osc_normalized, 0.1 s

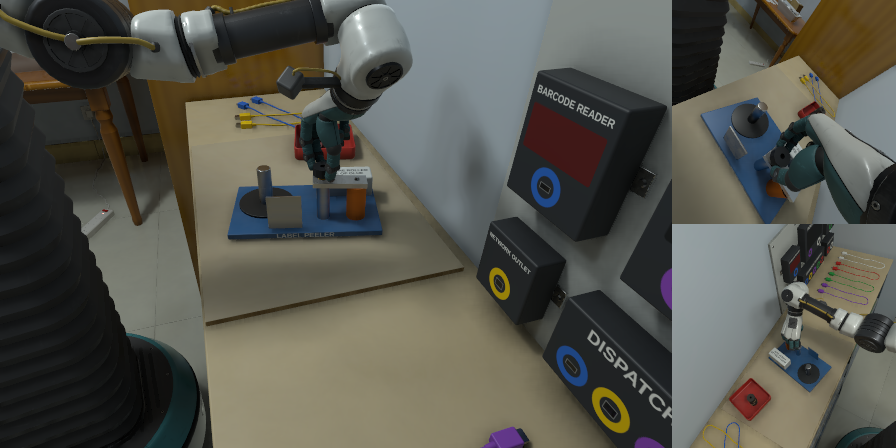R 557 -298 117, 0 0 -100, -6 100 0, 27, tips 15 25 125, 23 68 125, 6 67 125, -10 40 66, -21 39 59. Base. Camera 311 -850 443, 36 73 -59, 90 -43 1

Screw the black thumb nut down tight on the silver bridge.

[0.000, 0.000, 0.000, -0.001, 0.000, -0.154, 0.49, 0.000, 0.000, 0.000, 0.000, 0.000, 0.000, 0.000, 0.000, 0.000, 0.000, 0.000, 0.000, 0.000, 0.000, 0.000, 0.000, 0.000, 0.000]
